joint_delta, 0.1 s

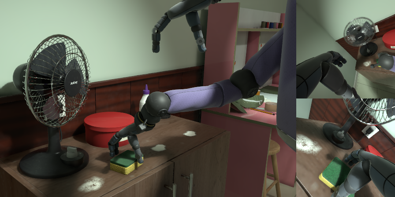R joints 35 12 -30 61 -7 -67 62, 588 -264 836, -1 0 -100, 82 -57 -1, 83, tips 17 -10 105, 26 90 107, 7 90 107. L joints 95 0 -83 91 -124 96 -93, 470 -79 1184, 0 0 -100, -100 0 0, 83, tips 17 11 104, 26 -92 107, 7 -92 107. Torso joints 453. Camera 573 556 1225, -6 -97 -24, -100 5 2

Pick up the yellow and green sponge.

R501496499478496519505500t500501501i500500500m500500500
